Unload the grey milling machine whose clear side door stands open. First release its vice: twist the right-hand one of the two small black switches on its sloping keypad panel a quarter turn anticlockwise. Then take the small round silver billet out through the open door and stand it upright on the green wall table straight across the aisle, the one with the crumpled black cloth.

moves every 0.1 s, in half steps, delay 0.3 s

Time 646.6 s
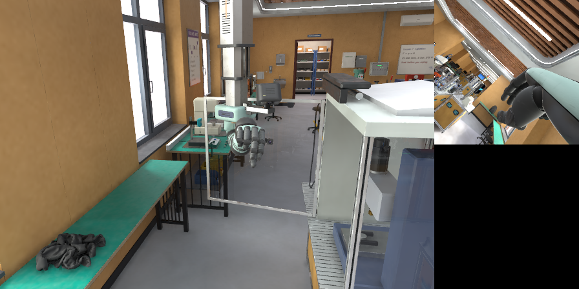C517 R524570436487556418513419442020t515529624i522565625m505565625r489540566l473537560e524600567

R500532500e500530502
R500528500e500524504
R500524500e500516504
R500516500e500512504
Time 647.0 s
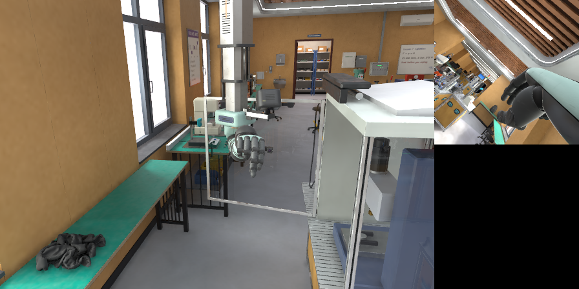C517 R524577436487556418513419442020t515529624i522565625m505565625r489540566l473537560e524607567

R500510500e500508502
hold
hold
hold
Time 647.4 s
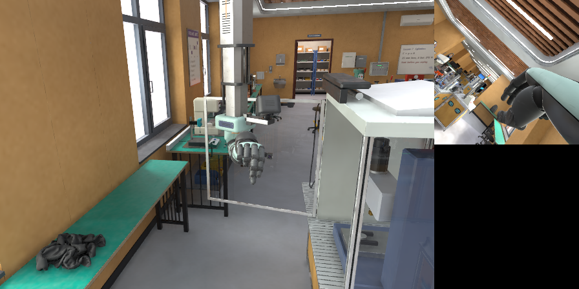C517 R524581436487556418513419442020t515529624i522565625m505565625r489540566l473537560e524611567

R520522501500502502500t500496500i500503500m500503500
R540542504500504506500t500493500i501507500m500507500
R554562508500506508500t500490500i501510500m500510500
R557566517500506508500t500489500i501511500m500511500
R563576527502504508500t500488500i501511500m500511500
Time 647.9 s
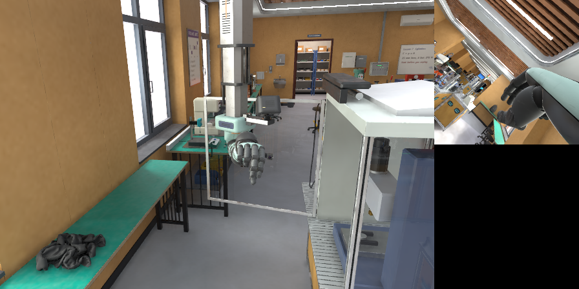C517 R525583436486556418513419442021t515529624i522565625m505565625r489540566l473537560e525614567

R565576535502504508500t500488500i501511500m500511500
R562576543502502506500t500489500i501510500m500510500
R560576549502500504500
R556576553502500504500
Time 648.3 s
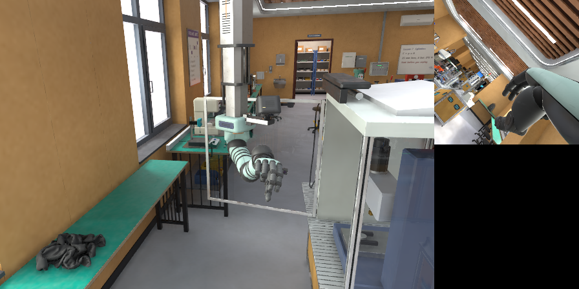C517 R537597440481555419516420442047t515516624i523578625m505578625r489540566l473537560e535635566

R554572556504500506500
R551570560504498506500
R549570562504496506500
R547570566504496506500
